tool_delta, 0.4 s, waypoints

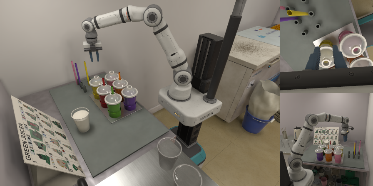R -293 500 1044, -1 100 4, 97 0 25, 27. Base. Camera 757, 0 59 80, 100 -1 0

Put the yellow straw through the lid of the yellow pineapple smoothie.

R582424523500496500500
